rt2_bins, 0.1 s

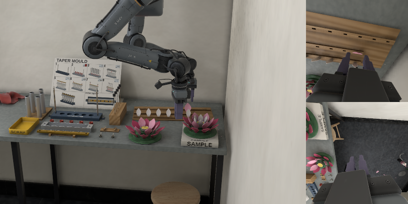R 142 -250 242, 0 0 -100, 0 -100 0, 15. L 303 328 94, 0 -2 -100, 99 -15 0, 41. Base. Camera -158 -1797 898, 11 93 -36, 99 -12 1

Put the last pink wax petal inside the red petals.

0 128 128 128 128 128 128 214 128 128 126 128 128 128 143 128 128 128
